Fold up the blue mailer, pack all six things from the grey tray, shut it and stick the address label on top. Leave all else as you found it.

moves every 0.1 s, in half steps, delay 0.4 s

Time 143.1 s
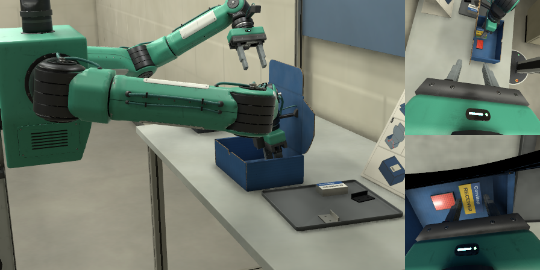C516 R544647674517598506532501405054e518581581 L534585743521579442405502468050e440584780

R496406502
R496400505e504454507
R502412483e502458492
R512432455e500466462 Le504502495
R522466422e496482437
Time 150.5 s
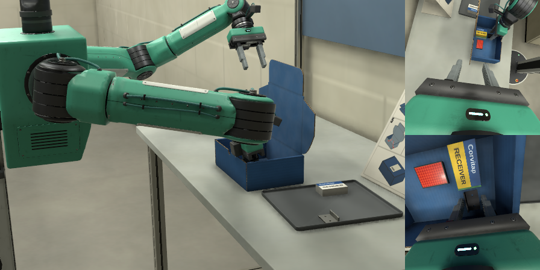C516 R529651669517598506531500405042e517583575 L534585743521579442405502468050e440584780

R498394508e506444506
R507402501500494500500
R519420485500486500504
R538456461500476500500
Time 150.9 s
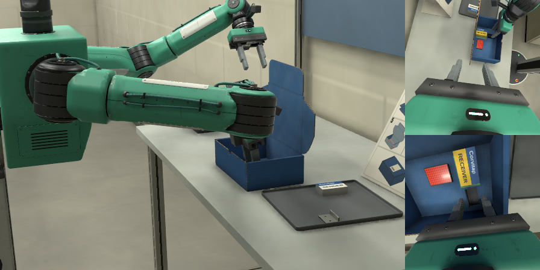C516 R528640669517598506532500405042e518580574 L534585743521579442405502468050e440584780

R557486442500468500500
R564500434500462500503
R565502431499462498505
R563502432499462498500e488498448
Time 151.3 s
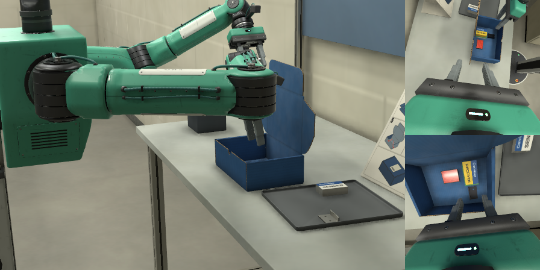C516 R531622668517598507538500408046e518569573 L534585743521579442405502468050e440584780

R564502434499462498503
R566502433499462498500
R562502433499462498500
R554506431499462498500
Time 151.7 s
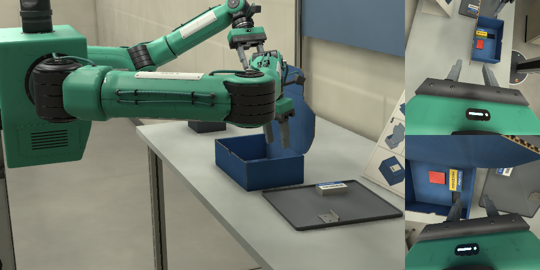C516 R545622655514598511562500421051e516569560 L534585743521579442405502468050e440584780

R545508431500462500500
R531508431498462501500
R517510434499462498503
R506514435499464498500e482506462
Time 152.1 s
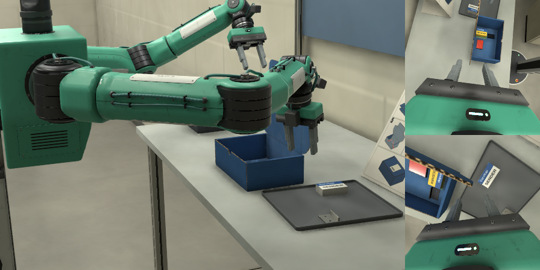C516 R559622641511598515581500442054e513570550 L534585743521579442405502468050e440584780

R503516433499464498500e483500464
R502516431499462498500
R500516432500462500500
R500516432498462501500
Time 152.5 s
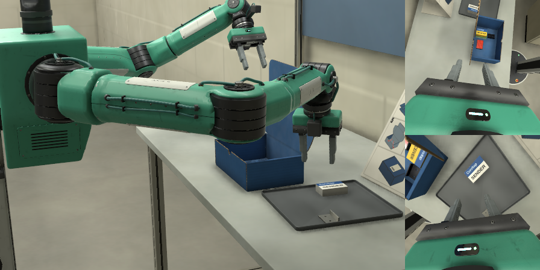C516 R565625627506598517594500467057e510572541 L534585742521579442405502468050e440584780

R501516434498462501500
R501516434499462498500
R500516436500464500500
R498510458500478500500
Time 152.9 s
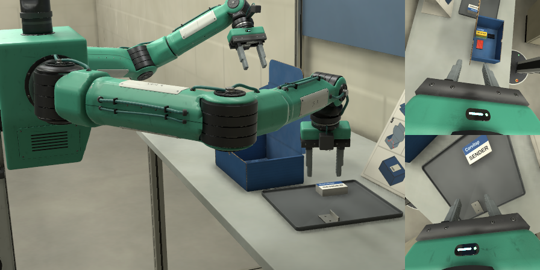C516 R565629612502598518600499494057e505573532 L534585742521579442405502468050e440584780

R499502485
hold
hold
hold
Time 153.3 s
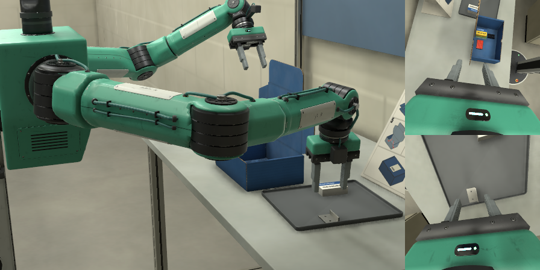C516 R566632599497598518598500520057e501575526 L534585742521579442405502468050e440584780

hold
R496534502
R497568504e508520514
R496580502
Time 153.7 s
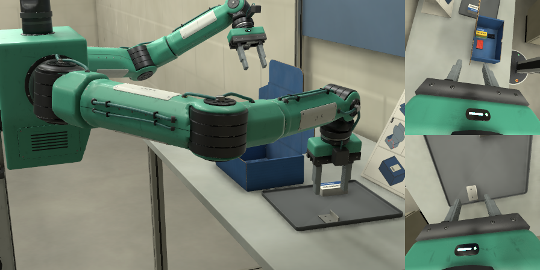C516 R566633598497598518598499521057e500575525 L534585742521579442405502468050e440584780

R498566501
R496546500
R497522499
R497506499
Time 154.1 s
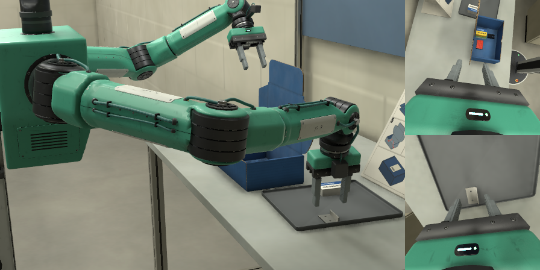C516 R566642599497598517598500521057e500577526 L534584742521579442405502468050e440584780

hold
hold
R497506499500500500460
R497506499500500500460
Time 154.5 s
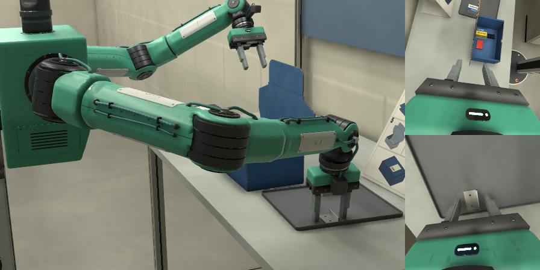C516 R566650599497598518598499521057e501581527 L534585742521579442405502468050e440584780

R498506501499500498460
R498504501499500498490
R498504501500498500490
R498504501502500499490
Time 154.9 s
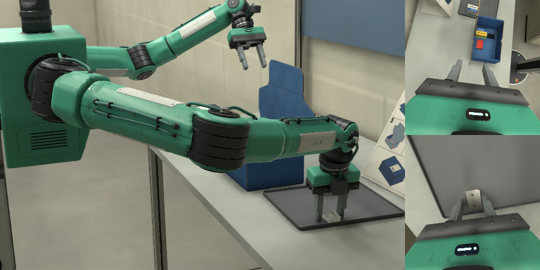C516 R566650599497598517598500521033e501581527 L534585742521579442405502468050e440584780

hold
hold
hold
hold
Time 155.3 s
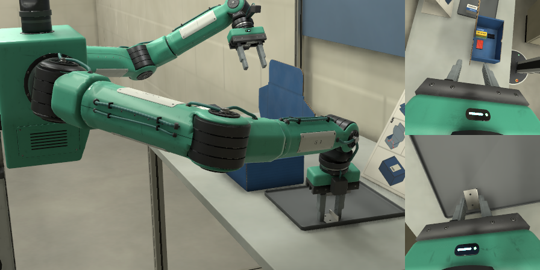C516 R566650599496598517598500521031e501581527 L534585742521579442405502468050e440584780

R497478499
R496448502500502500500
R494420510500514500500
R486414521500528500500e505468502
R474434548500536500500e510474510
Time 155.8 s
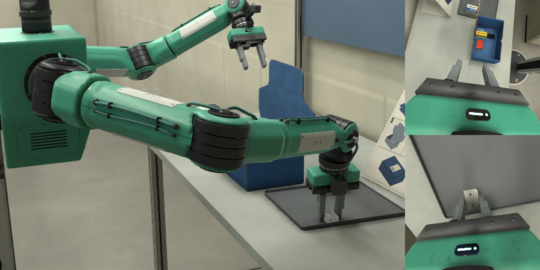C516 R566650599497598517598499521031e501581527 L534585742521579442405502468050e440584780

R463458574500536500500e517486523
R455474590500536500500e522496533
R455476590501538502500e526494540
R453474591503538501500e529490546
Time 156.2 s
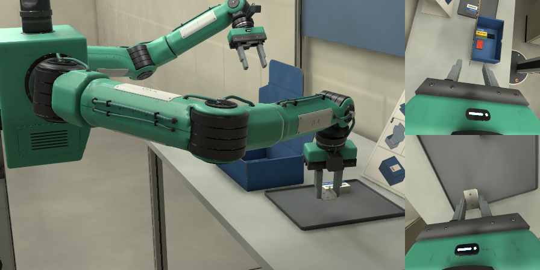C516 R564635602500598518600499507031e500576525 L534585742521579442405502468050e440584780

R453474591503536501500
R453476591501536502500
R453478591501538502500
R454482588500536500500
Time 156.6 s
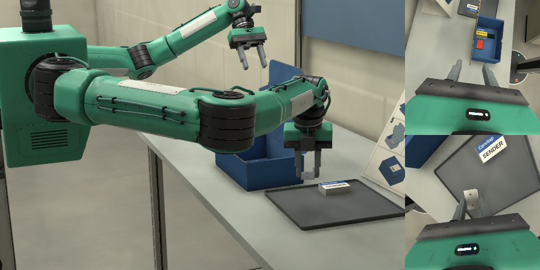C516 R555629620504598517598499479031e504573531 L534585742521579442405502468050e440583780

R453486591502536499500
R452490592502536499500e528492582
R452494593501538502500
R452496593501538502500
